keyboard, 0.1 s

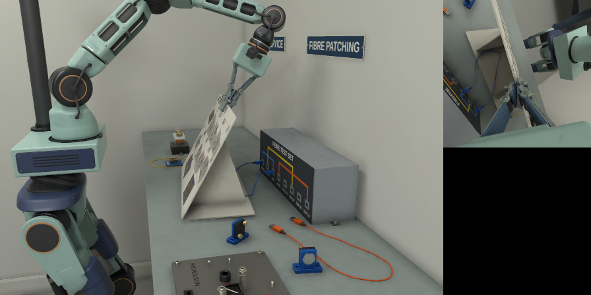R 10 198 1173, -49 87 -5, -86 -49 -8, 2. Base. Camera 460, 0 27 96, 100 1 0

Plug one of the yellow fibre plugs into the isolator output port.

> d4 s3 q2 x2
